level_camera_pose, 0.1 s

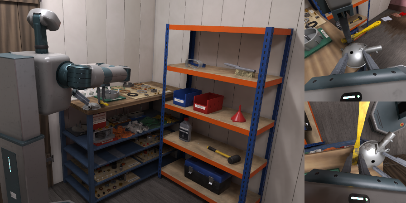R -370 565 1903, 0 100 -1, -90 0 -43, 21. L -466 565 1864, 75 65 11, 14 0 -99, 58. Base. Camera 1470, 1 28 96, 100 -4 0
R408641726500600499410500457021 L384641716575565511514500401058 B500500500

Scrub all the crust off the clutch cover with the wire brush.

R406642729500600500410500457000 L383644716574567511515499401058
